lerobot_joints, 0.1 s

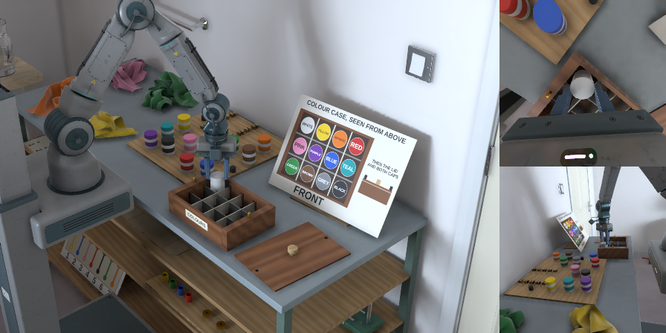R joints 8 30 -25 123 25 31 -98, 418 -202 877, 0 0 -100, 72 -69 0, 43. Torso joints 522. Base. Camera -776 -1735 2108, 56 64 -53, 76 -65 0
{"j1.pos": 8.1, "j2.pos": 30.4, "j3.pos": -25.4, "j4.pos": 123.5, "j5.pos": 24.6, "j6.pos": 31.2, "j7.pos": -97.9, "grip.pos": 39, "t1.pos": 521.6, "forward.pos": 0.0, "left.pos": 0.0, "turn_left.pos": 0.0}

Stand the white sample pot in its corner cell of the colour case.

{"j1.pos": 9.5, "j2.pos": 32.7, "j3.pos": -23.7, "j4.pos": 123.7, "j5.pos": 26.9, "j6.pos": 28.6, "j7.pos": -100.0, "grip.pos": 34, "t1.pos": 521.5, "forward.pos": 0.0, "left.pos": 0.0, "turn_left.pos": 0.0}
